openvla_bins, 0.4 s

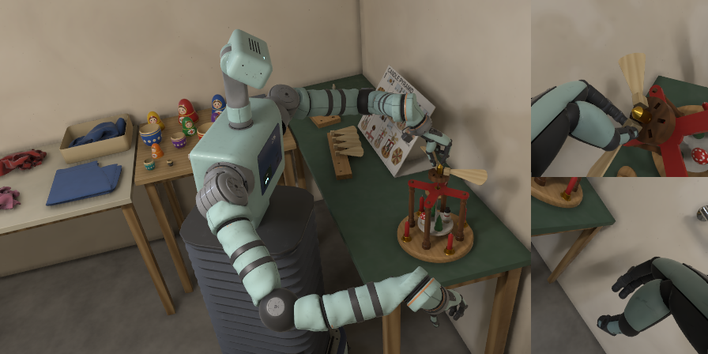R 417 328 1096, 15 81 57, 89 -36 27, 35, tips 12 15 104, 18 63 106, 4 63 105. L 502 -42 1370, 14 83 54, -98 3 21, 1, tips 16 -28 104, 14 -46 106, 6 -38 53. Base. Camera 1897, -16 -81 -57

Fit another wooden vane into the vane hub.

128 128 128 128 128 128 111 128 128 128 128 128 128 128 128 128 128 128 128 128 137 134 0 127 128 128 128 128 128 128 128 128 128 128 128
